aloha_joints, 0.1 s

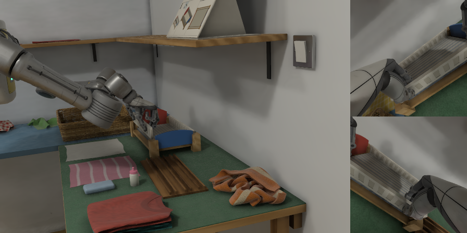R joints 53 20 -72 99 16 -87 85, 628 49 112, 4 1 -100, 100 0 4, 5, tips 16 38 134, 26 59 136, 8 59 135, -11 47 60. L joints 26 50 -43 114 22 -70 57, 630 278 113, 4 0 -100, -100 1 -4, 5, tips 16 -38 134, 26 -59 136, 7 -59 136, -11 -47 60. Torso joints 766. Base. Camera 253 -1503 517, 30 93 -22, 95 -32 -7
[0.455, 0.875, -0.743, 1.987, 0.382, -1.229, 0.989, 0.05, 0.016, -0.038, 0.134, 0.026, -0.059, 0.136, 0.007, -0.059, 0.136, -0.011, -0.047, 0.060, 0.919, 0.341, -1.249, 1.722, 0.279, -1.521, 1.485, 0.05, 0.016, 0.038, 0.134, 0.026, 0.059, 0.136, 0.008, 0.059, 0.135, -0.011, 0.047, 0.060, 0.766, 0.000, 0.000, 0.000]

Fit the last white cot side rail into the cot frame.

[0.449, 0.871, -0.746, 1.977, 0.374, -1.218, 0.988, 0.00, 0.014, -0.051, 0.130, 0.024, -0.052, 0.133, 0.006, -0.053, 0.133, -0.011, -0.046, 0.060, 0.913, 0.340, -1.253, 1.712, 0.274, -1.511, 1.484, 0.00, 0.015, 0.052, 0.129, 0.024, 0.052, 0.133, 0.006, 0.053, 0.132, -0.011, 0.046, 0.060, 0.766, 0.000, 0.000, 0.000]
